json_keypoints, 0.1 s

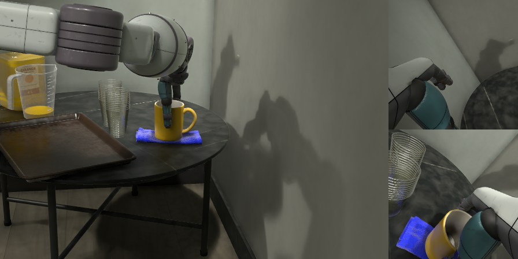R 912 -308 477, 1 0 -100, 74 68 1, 75, tips 21 10 153, 30 106 155, 6 104 155. L 790 100 855, 14 0 -99, -99 0 -14, 119, tips 21 14 152, 30 -130 154, 6 -130 154. Camera -138 -1476 1001, 66 67 -34, 72 -69 4
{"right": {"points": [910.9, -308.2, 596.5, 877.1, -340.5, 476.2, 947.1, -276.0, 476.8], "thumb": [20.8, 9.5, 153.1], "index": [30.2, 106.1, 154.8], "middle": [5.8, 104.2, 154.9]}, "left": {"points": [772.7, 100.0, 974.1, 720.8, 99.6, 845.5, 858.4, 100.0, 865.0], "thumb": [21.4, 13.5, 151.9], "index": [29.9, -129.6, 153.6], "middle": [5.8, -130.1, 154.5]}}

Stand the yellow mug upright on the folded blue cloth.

{"right": {"points": [911.1, -308.1, 596.5, 876.6, -340.9, 476.3, 947.5, -275.6, 476.7], "thumb": [20.9, 9.0, 153.0], "index": [30.2, 106.9, 154.8], "middle": [6.0, 105.1, 154.8]}, "left": {"points": [773.0, 99.9, 973.9, 721.0, 99.5, 845.3, 858.6, 99.9, 864.8]}}
